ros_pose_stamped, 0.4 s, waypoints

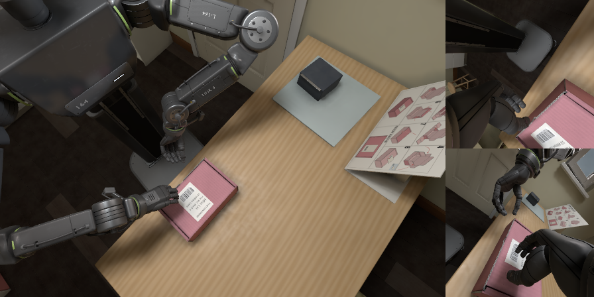R 394 -81 916, 3 0 -100, 9 100 0, 34, tips 12 16 105, 18 62 105, 3 63 105, -10 63 102, -23 65 92. L 324 39 908, 69 -38 -61, 71 23 66, 16, tips 13 -25 104, 18 -54 105, 4 -54 106, -11 -54 102, -23 -56 92. Base. Camera 651 18 1669, -31 18 -93, 67 74 -8
right_pose: {position: {x: 0.3943, y: -0.0805, z: 0.9158}, orientation: {x: 0.047, y: 0.999, z: 0.002, w: 0.014}}
right_gripper: {position: 0.0336}
right_thumb: {thumb_x: 0.0124, thumb_y: 0.0163, thumb_z: 0.1046}
right_index: {index_x: 0.0180, index_y: 0.0623, index_z: 0.1054}
right_middle: {middle_x: 0.0031, middle_y: 0.0629, middle_z: 0.1052}
right_ring: {ring_x: -0.0101, ring_y: 0.0629, ring_z: 0.1021}
right_little: {little_x: -0.0234, little_y: 0.0651, little_z: 0.0918}
left_pose: {position: {x: 0.3238, y: 0.0389, z: 0.9081}, orientation: {x: 0.611, y: 0.658, z: 0.107, w: 0.427}}
left_gripper: {position: 0.0163}
left_thumb: {thumb_x: 0.0127, thumb_y: -0.0251, thumb_z: 0.1040}
left_index: {index_x: 0.0179, index_y: -0.0539, index_z: 0.1054}
left_middle: {middle_x: 0.0037, middle_y: -0.0541, middle_z: 0.1056}
left_ring: {ring_x: -0.0107, ring_y: -0.0538, ring_z: 0.1020}
left_little: {little_x: -0.0228, little_y: -0.0556, little_z: 0.0920}
base: {forward: 0.0000, left: 0.0000, turn_left: 0.000}

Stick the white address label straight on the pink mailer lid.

right_pose: {position: {x: 0.3825, y: -0.1858, z: 0.9321}, orientation: {x: 0.046, y: 0.999, z: 0.001, w: 0.012}}
right_gripper: {position: 0.0342}
right_thumb: {thumb_x: 0.0124, thumb_y: 0.0170, thumb_z: 0.1045}
right_index: {index_x: 0.0179, index_y: 0.0620, index_z: 0.1054}
right_middle: {middle_x: 0.0029, middle_y: 0.0629, middle_z: 0.1057}
right_ring: {ring_x: -0.0102, ring_y: 0.0633, ring_z: 0.1020}
right_little: {little_x: -0.0233, little_y: 0.0654, little_z: 0.0919}
left_pose: {position: {x: 0.3238, y: 0.0385, z: 0.9079}, orientation: {x: 0.611, y: 0.658, z: 0.107, w: 0.426}}
left_gripper: {position: 0.0167}
left_thumb: {thumb_x: 0.0125, thumb_y: -0.0256, thumb_z: 0.1041}
left_index: {index_x: 0.0180, index_y: -0.0539, index_z: 0.1054}
left_middle: {middle_x: 0.0037, middle_y: -0.0540, middle_z: 0.1057}
left_little: {little_x: -0.0228, little_y: -0.0555, little_z: 0.0920}
base: {forward: 0.0001, left: 0.0002, turn_left: 0.000}
